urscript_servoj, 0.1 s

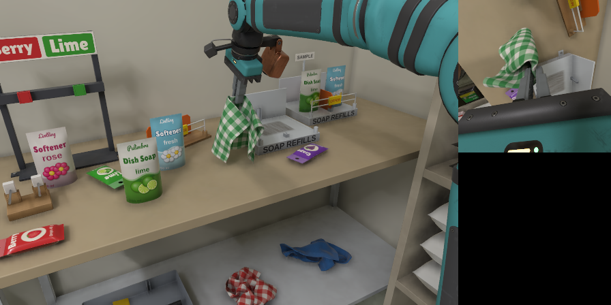R joints -3 2 90 0 69 89, 748 35 195, 32 1 -95, 95 7 32, 7. Base. Camera -64 383 457, 84 -33 -43, -38 -93 -2
servoj([-0.0514, 0.0339, 1.5694, -0.0019, 1.2128, 1.5472])
rq_move(238)
set_base([0.000, 0.000, 0.0000])

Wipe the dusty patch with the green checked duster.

servoj([-0.0195, 0.0859, 1.4818, 0.0009, 1.2399, 1.5130])
rq_move(254)
